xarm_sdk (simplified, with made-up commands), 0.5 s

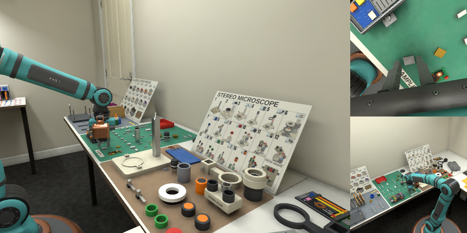R 365 -247 804, 0 1 -100, 45 -89 -1, 31. Base. Camera -507 -795 1182, 94 22 -24, 23 -97 0
arm.set_servo_cartesian([364.6, -246.9, 804.1, -179.3, -0.1, 27.0])
arm.set_gripper_position(236)
base.move(0.0, 0.0, 0.0)

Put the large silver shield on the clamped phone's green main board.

arm.set_servo_cartesian([364.7, -247.0, 793.5, -179.4, -0.1, 27.0])
base.move(0.0, -0.3, 0.0)
